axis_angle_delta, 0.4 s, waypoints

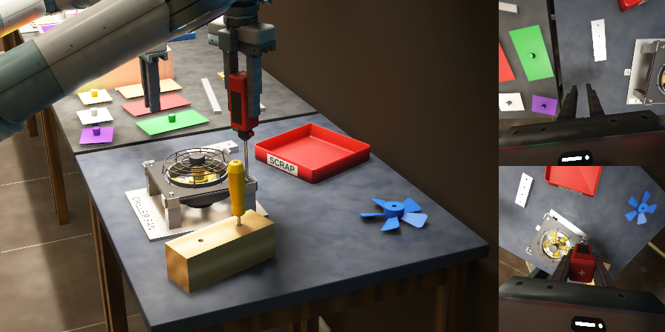R 610 -78 232, 0 0 -100, 45 -89 0, 42. L 515 292 128, 0 0 -100, 12 -99 0, 22. Base. Camera 139 -1435 777, 30 86 -42, 94 -35 -3

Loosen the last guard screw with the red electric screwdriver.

right position: 0.0 -0.2 1.6; rotation: 0.36 0.02 -0.93 0.7; gripper: 3.1
left position: -2.4 -8.5 -0.9; rotation: 0.25 0.33 -0.91 0.1
base: 0.0 0.0 0.0
